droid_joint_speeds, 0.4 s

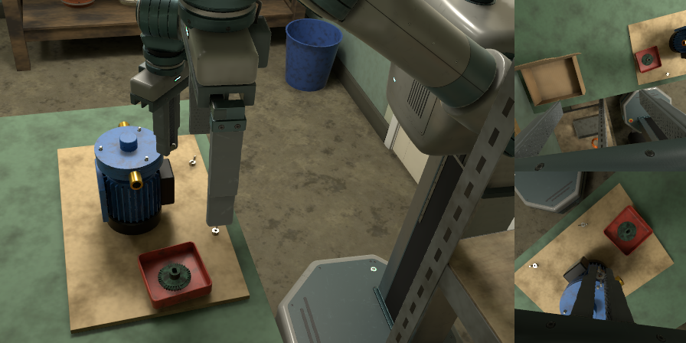R joints 105 4 -97 76 -74 88 -68, 632 73 1089, -1 1 -100, 67 75 0, 13. L joints 123 -8 83 58 -114 -115 -58, 620 453 1374, 0 0 -100, 0 -100 0, 128. Torso joints 730. Camera 698 886 1761, -21 -72 -66, -97 20 9

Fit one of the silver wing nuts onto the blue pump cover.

[-0.13, -0.06, 0.07, -0.75, -0.15, 0.16, -2.08, 1.00, 0.00, 0.00, 0.00, 0.01, 0.00, 0.00, 0.00, 0.00, 0.000]
